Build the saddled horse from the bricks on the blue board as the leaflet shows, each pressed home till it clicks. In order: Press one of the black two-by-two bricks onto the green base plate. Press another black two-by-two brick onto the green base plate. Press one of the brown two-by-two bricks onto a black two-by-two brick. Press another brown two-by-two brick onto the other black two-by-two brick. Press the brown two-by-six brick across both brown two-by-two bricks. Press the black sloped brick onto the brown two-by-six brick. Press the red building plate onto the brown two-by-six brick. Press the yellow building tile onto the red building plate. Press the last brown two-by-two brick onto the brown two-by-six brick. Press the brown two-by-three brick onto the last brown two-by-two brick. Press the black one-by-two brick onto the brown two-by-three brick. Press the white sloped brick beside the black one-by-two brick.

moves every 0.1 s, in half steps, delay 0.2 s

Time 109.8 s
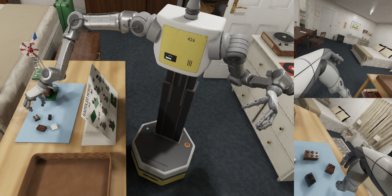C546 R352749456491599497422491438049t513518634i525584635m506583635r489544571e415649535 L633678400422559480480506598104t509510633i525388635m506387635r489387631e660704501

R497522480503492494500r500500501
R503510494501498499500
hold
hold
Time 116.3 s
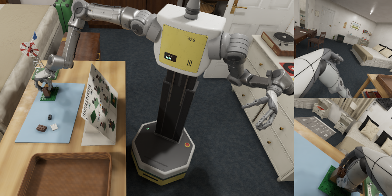C546 R353746495499600499400499493030t515526633i526572635m507572635r489547560e420637550 L633678400422559480480506598104t509510633i525388635m506387635r489387631e659704501

R510458465500480514500t499493501i500510500m500509500
R516476437498466527500i500506500r500499506
R519498422499458537500r500499506
R520510420499456542500m500501500r500499505
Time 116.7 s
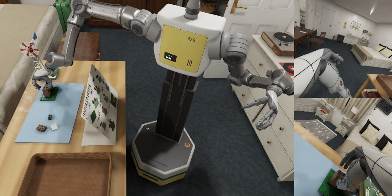C546 R354740491495600498401494486045t514520634i526581636m507581635r489545564e420632550 L633678400422559480480506598104t509510633i525388635m506387635r489387631e659704501

R521516415499454542500e521596507
R521518410502450537500r500499502e516588490
R520520403507448521500t500501500e505566473
R517518397513446502500e487534452
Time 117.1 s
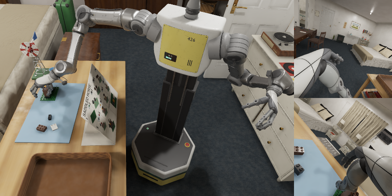C546 R357741473467594493417467455049t513518634i526583636m507583635r489544570e423649553 L633678400422559480480506598104t509510633i525388635m506387635r489387631e659704501

R513516401517448483500e468496433
R510514407520452469500
R508512414523454464500
R507512418523456464500
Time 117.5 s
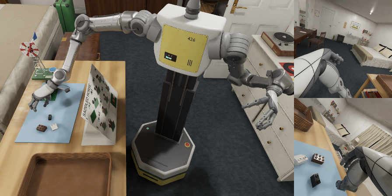C546 R360745452468594488442470424048t513519634i526583636m507583635r489543571e420657543 L633678400422559480480506598104t509510633i525388635m506387635r489387631e659704501

R504514429517462469500
R504526446512472480500
R506528466506482492500
R506514486501492496500
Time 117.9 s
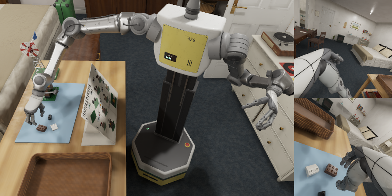C546 R362750434495600497466496406048t513519634i526583636m507583635r489543571e412651517 L633678399422559480480506598104t509510633i525388635m506387635r489387631e659704501

hold
hold
hold
R503518500t500503500i500496500m500497500
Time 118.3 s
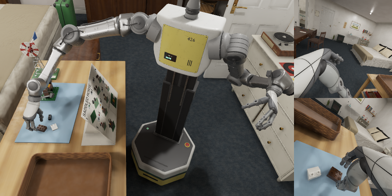C546 R363754430501600500474500404048t513519634i526583636m507583635r489543571e412655510 L633678400422559480480506598104t509510633i525388635m506387635r489387631e659704501

R503536500t501505500i500495500m500495500
R504532501i500495500m500495500
R503520503t501504500i500494500m500495500
Rt501503500i500494500m500495500
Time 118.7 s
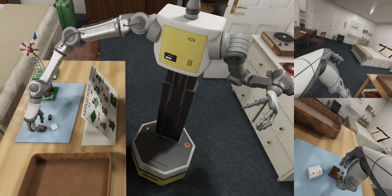C546 R363758430501600500474500404042t514521634i526580636m507580635r489543571e413659508 L633678400422559480480506598104t509510633i525388635m506387635r489387631e659704501

Rt501503500i500494500m500495500
Rt501503500i499494500m500495500
Rt501503500i499494500m500495500
Rt500499500i500499500m500495500
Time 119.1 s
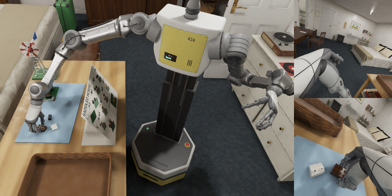C546 R363761430501600500473500404031t514526634i526573636m507574635r489543571e414662508 L633678400422559480480506598104t509510633i525388635m506387635r489387631e659704501

R501498501t500507499i500496499m500497499
Rt502521494i499490496m500492496r500500497
R501494501t504534489i498484495m499487494
R503474503500502503500t504535487i497483494m499485493r500500497
R503454511497506506500t504535487i497482494m499484493r500500497
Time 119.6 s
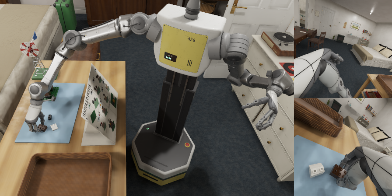C546 R363761430500600500473500404027t515526634i526569635m507570635r489543571e414662508 L633678400422559480480506598104t509510633i525388635m506387635r489387631e659704501

R499448537491518514500t504534487i497481493r500500497
R501452561484532524500t503534487r500500497
R502460571480538531500t503534487r500501497
R499470574480538534500t503534487r500501497
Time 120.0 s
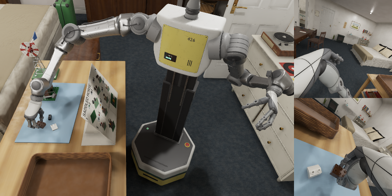C546 R362754433495600497467496406025t515528634i526569635m507570635r489543566e412654516 L633678399422559480480506598104t509510633i525388635m506387635r489387631e659704501

R493476576478540532500t503534487r500501497e558562605
R492476581477542528500t503534487e560554593
R492474589481546518500t503534487r500501498e546522576
R487472593484548504500t503534487e526488558
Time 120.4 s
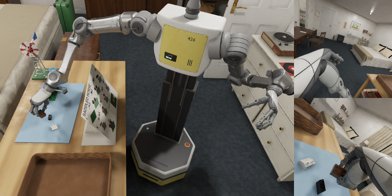C546 R361746448470595488445472421025t515528634i526569635m507570635r489544562e421661542 L634678400422559480480506598104t509510633i525388635m506387635r489387631e659704501

R486472589490548487500t503534487r500502499e504452538
R485474585496546473500t503534487e486422520
R485476576499542465500t503534487e475402502
R485478571502540462500t503534487
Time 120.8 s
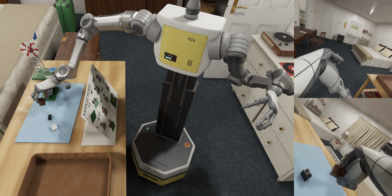C546 R358740468463592489423463448025t515528634i526569635m507570635r489546560e427658555 L633678400422559480480506598104t509510633i525388635m506387635r489387631e659704501

R486478572503542460500t503534487
R486482572503542463500t503534487
R489498563503536477500t503534487
R492512547503526489500t503534487
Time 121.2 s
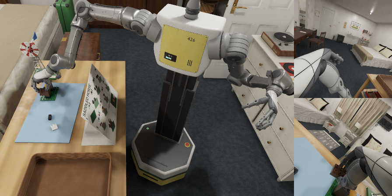C546 R355736484488599497404487476025t515528634i526569635m507570635r489547560e422637554 L633678400422559480480506598104t509510633i525388635m506387635r489387631e659704501

R498512527503514494500t503534487
R500504508t503534487
Rt503534487
Rt503534487
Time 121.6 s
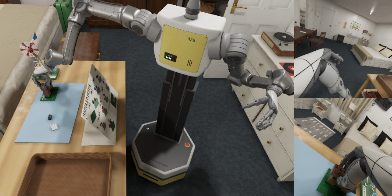C546 R354737494500600499400499495025t515528634i526569635m507570635r489547560e421631552 L633678400422559480480506598104t509510633i525388635m506387635r489387631e659704501

Rt503534487
Rt503534487
Rt503534487
R500502500t503534487
R500506500t503534487
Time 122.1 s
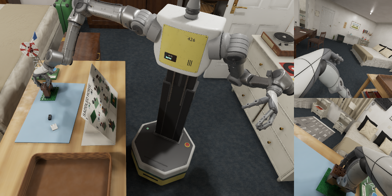C546 R354737495499600500400499495025t515528634i526569635m507570635r489547560e420631552 L633678400422559480480506598104t509510633i525388635m506387635r489387631e659704501

R501506499t503534487
R501504499t503534487
R501504499t503534487
R503506500t503534487
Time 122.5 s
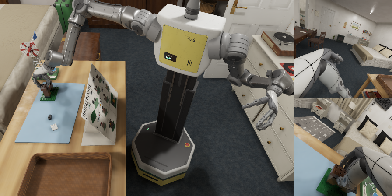C546 R353739495500600500400500495025t515528634i526569635m507570635r489547560e421633552 L633678400422559480480506598104t509510633i525388635m506387635r489387631e659704501

R503508500t503534487
R503514500t503534487
R501520501t503534487
R501522501t503534487
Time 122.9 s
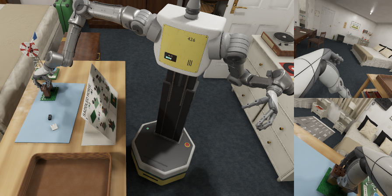C546 R353740494499600499400499495025t515528634i526569635m507570635r489547560e421635552 L634678400422559480480506598104t509510633i525388635m506387635r489387631e659704501

R503520500t503534487i497482494
Rt504534487
R503512500t504534488
R503506500t504534488
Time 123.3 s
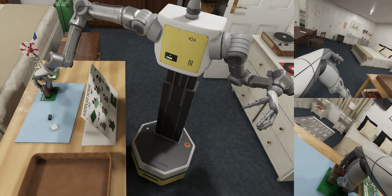C546 R353741494499600500400499495025t515528634i526569635m507570635r489547560e421637552 L634678400422559480480506598104t509510633i525388635m506387635r489387631e659704501

R503504500t504534487
Rt504534487
Rt504534487
Rt504534487
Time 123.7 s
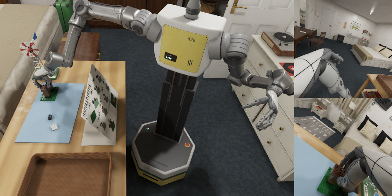C546 R353741494499600500400499495025t515528634i526569635m507570635r489547560e421636552 L634678400422559480480506598104t509510633i525388635m506387635r489387631e659704501

Rt503526492i498486496m499488495
R503504500t501509498i499495499m500496499
Rt500499500i500501500m501500500
R503502500m500501500
R503500500i500501500
Rt500500499
R503492500t500498500i500502500m500502500
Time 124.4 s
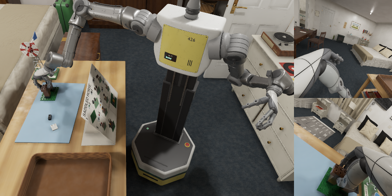C546 R353741494499600499400499495029t515526634i526571636m507572635r489547560e421636552 L633678400422559480480506598104t509510633i525388635m506387635r489387631e659704501

R504470499499500501500t499496500i500506500m500505500r500499503
R509450489493500504500t500498501m500505500r500499506
R522462456480496511500t500500501i499503500m500502500r500499506e510486516
R536486426466492519500t500502500r500499506
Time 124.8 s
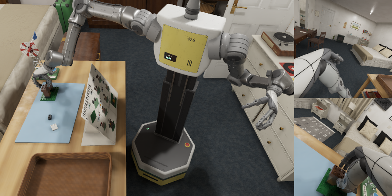C546 R353737494499600498400498495036t514523634i526575636m507575635r489546562e421633553 L633678400422559480480506598104t509510633i525388635m506387635r489387631e659704501

R541510413459492521500r500498505
R539526411462492515500t500501500
R538534404487490501500r500499502
R535536396517490489500
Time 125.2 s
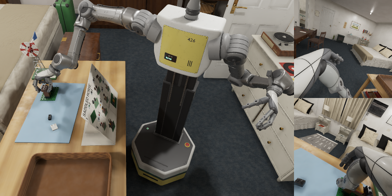C546 R359734480488597478401486492036t514524634i525577636m507576635r489544569e425642559 L634678400422559480480506598104t509510633i525388635m506387635r489387631e660705500

R533540396537492484500
R530548407543494484500
R524550438533494488500
R516548468517496495500e497538445
